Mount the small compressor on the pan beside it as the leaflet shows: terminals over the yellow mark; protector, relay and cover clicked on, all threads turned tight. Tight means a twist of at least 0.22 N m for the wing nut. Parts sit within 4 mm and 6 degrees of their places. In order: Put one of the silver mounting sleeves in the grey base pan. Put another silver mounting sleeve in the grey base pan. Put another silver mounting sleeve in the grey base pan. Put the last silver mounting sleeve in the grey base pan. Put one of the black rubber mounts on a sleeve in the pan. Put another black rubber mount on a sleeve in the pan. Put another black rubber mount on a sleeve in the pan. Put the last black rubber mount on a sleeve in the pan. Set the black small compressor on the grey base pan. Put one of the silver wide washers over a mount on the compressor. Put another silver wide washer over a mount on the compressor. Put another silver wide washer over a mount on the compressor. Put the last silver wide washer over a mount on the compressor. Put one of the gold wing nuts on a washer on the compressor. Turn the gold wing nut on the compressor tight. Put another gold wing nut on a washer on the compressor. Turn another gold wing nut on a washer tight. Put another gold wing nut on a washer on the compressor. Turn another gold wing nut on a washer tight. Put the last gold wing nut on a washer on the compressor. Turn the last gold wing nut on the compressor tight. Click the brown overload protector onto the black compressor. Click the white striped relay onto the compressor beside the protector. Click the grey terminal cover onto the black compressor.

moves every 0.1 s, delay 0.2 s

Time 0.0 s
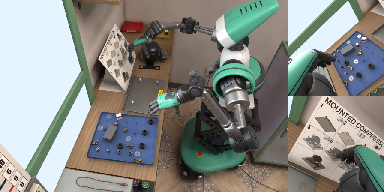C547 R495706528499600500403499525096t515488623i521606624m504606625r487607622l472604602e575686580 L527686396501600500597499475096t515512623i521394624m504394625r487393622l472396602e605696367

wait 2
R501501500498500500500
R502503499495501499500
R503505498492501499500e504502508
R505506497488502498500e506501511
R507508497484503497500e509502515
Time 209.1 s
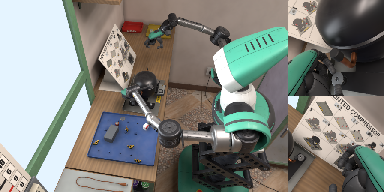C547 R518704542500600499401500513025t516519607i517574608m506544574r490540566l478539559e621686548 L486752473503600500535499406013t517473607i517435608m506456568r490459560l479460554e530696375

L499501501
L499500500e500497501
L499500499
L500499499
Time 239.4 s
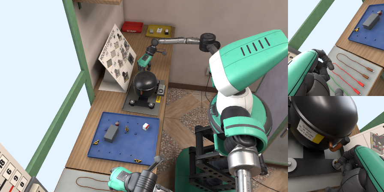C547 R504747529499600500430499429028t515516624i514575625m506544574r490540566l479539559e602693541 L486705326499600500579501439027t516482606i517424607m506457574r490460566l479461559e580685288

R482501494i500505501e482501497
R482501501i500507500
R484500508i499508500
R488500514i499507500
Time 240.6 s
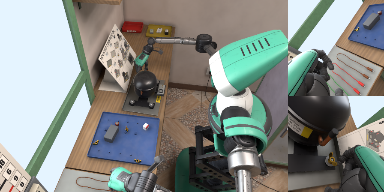C547 R500747533499600500430499428033t515516624i514584625m506544574r490540566l479539559e597694541 L486705326499600500579501439027t516482606i517424607m506457574r490460566l479461559e580686288

R504500480i502492500
R498500480i502496500
R490500483
R484501488i501503500
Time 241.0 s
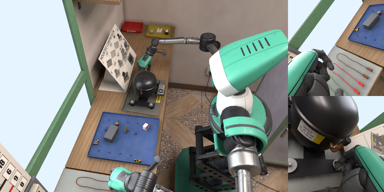C547 R504747529499600500430499429028t515516624i514574625m506544574r490540566l479539559e602693541 L486705326499600500579501439027t516482606i517424607m506457574r490460566l479461559e580686288

R481501495i501505500
R482501503i500508500
R485500510i499509501
R490500515i498508501
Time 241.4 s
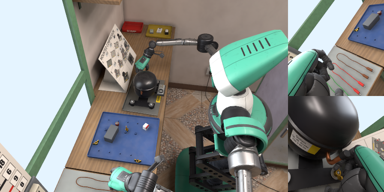C547 R500747524500600500430500428026t515516624i516570625m506544574r490540566l479539559e597694541 L486705326499600500579501439027t516482606i517424607m506457574r490460566l479461559e580686288

R497499518
R504500519
R511500515
R516500510i499496499
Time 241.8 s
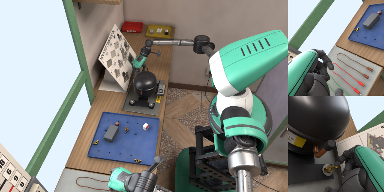C547 R495747529500600499431499428032t515516624i516582626m506544574r490540566l479539559e592695539 L486705326499600500579501439027t516482606i517424607m506457574r490460566l479461559e580686288

R519500502i499495499
R518500495i500493499
R515499488i501492500
R510500483i502492500
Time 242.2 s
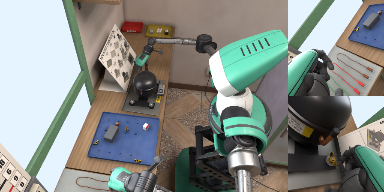C547 R499748533499600500430499428033t515516624i514584625m506544574r490540566l479539559e597694541 L486705326499600500579501439027t516482606i517424607m506457574r490460566l479461559e580686288

R503500480i502493500
R496501480i502497500
R488501484i502500501e488501498
R483501489i501503501e483502497
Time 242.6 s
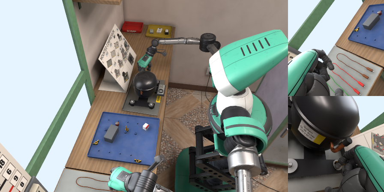C547 R504747528499600500430499429028t515516624i514574625m506544574r490540566l479539559e602693541 L486705326499600500579501439027t516482606i517424607m506457574r490460566l479461559e580686288

R481501497i500505501e480500497
R482501504i499507501e481503496
R486500512i499508501
R491499516i499508500
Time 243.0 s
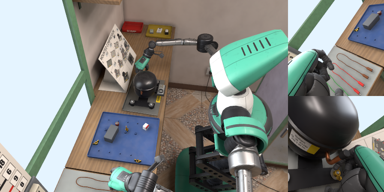C547 R499748524500600499431500428026t516516624i516571625m506544574r490540566l479539559e596693540 L486705326499600500579501439027t516482606i517424607m506457574r490460566l479461559e580686288

R499501518i499505500
R505501517i499502500
R511501513i499498500
R515501508i499496500
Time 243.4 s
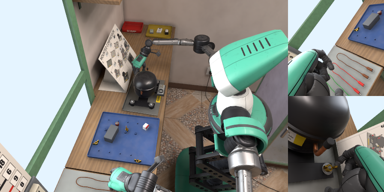C547 R495748529500600499431499428032t515516624i516582626m506544574r490540566l479539559e592694539 L486705326499600500579501439027t516482606i517424607m506457574r490460566l479461559e580685288

R516501502i499493499
R516501498i500491499
R513500497i502488500
R511500497i503486500
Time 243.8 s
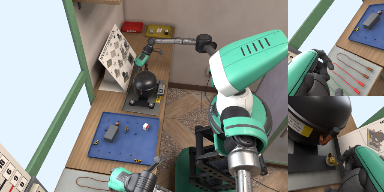C547 R499748533499600500430499428034t515516624i514586625m506544574r490540566l479539559e597694540 L486705326499600500579501439027t516482606i517424607m506457574r490460566l479461559e580685288

R510499496i504483500
R511499495i504481499 L502499499500500500500
Ri505479499
Ri505477499
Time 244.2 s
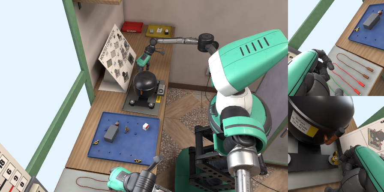C547 R501748533499600500429499429035t516516624i512588625m506544574r490540566l479539559e600693541 L485705326500600500579500439027t516482606i517424607m506457574r490460566l479461559e580685288

Ri505476498
Ri506474498
Ri506473497
Ri506472497
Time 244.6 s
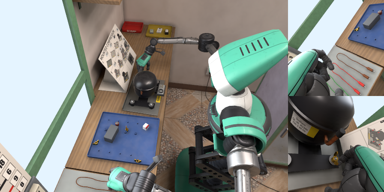C547 R502748533499600500428499430034t516516624i512586625m506544574r490540566l479539559e601693541 L485705326500600500579500439027t516482606i517424607m506457574r490460566l479461559e579685288

R509500496i506471496
Ri507470496 L504498499
Ri507470495
Ri507469494
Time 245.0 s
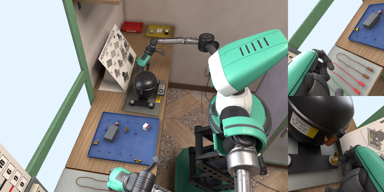C547 R502748533499600500428499430033t515516624i513584625m506544574r490540566l479539559e601693541 L485705326500600500579500439027t516482606i517424607m506457574r490460566l479461559e579685288

Ri507469494
Ri507468494
R511500496
R513501494i507468493
Ri507468493
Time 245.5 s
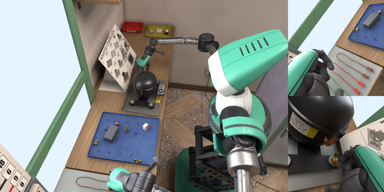C547 R501748533498600500429499430032t515516624i513582625m506544574r490540566l479539559e600693541 L485705326500600500579500439027t516482606i517424607m506457574r490460566l479461559e580685288

hold
Ri506468492
Ri506468492
R513501495i506468492
R511501496i507468492
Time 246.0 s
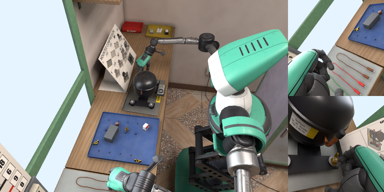C547 R501748532498600500428498431031t515516624i514580625m506544574r490540566l479539559e601693541 L485705326500600500579500439027t516482606i517424607m506457574r490460566l479461559e580685288

R506499500
R502497503
R503494503
R500488504i499514504
